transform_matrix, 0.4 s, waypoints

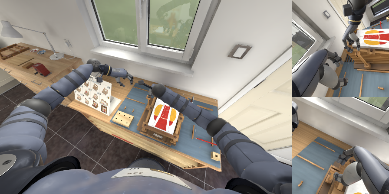R 576 28 1009, 7 31 -95, 98 -22 0, 29, tips 15 25 124, 23 69 125, 6 69 125, -10 41 60, -22 40 55. L 589 187 1087, 9 -25 -96, -32 91 -26, 40, tips 15 -19 125, 24 -74 126, 6 -75 125, -10 -40 66, -21 -39 59. Base. Head 6 52. Camera 124 9 1558, 61 6 -79, 11 -99 0
right matrix: 0.209 0.975 0.072 0.576 0.925 -0.221 0.308 0.028 0.316 0.002 -0.949 1.009; gripper: 0.029; thumb: 0.015 0.025 0.124; index: 0.023 0.069 0.125; middle: 0.006 0.069 0.125; ring: -0.010 0.041 0.060; little: -0.022 0.040 0.055
left matrix: -0.944 -0.316 0.093 0.589 -0.329 0.911 -0.248 0.187 -0.007 -0.265 -0.964 1.087; gripper: 0.040; thumb: 0.015 -0.019 0.125; index: 0.024 -0.074 0.126; middle: 0.006 -0.075 0.125; ring: -0.010 -0.040 0.066; little: -0.021 -0.039 0.059
base: 0.000 0.000 0.000
head: 0.105 0.909

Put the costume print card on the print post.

right matrix: -0.077 0.996 -0.037 0.596 0.960 0.084 0.267 -0.024 0.269 -0.015 -0.963 1.047; gripper: 0.030; thumb: 0.015 0.024 0.124; index: 0.023 0.070 0.125; middle: 0.006 0.070 0.125; ring: -0.010 0.041 0.064; little: -0.022 0.039 0.058
left matrix: -0.944 -0.316 0.093 0.589 -0.329 0.911 -0.247 0.186 -0.007 -0.264 -0.965 1.087; thumb: 0.016 -0.019 0.124
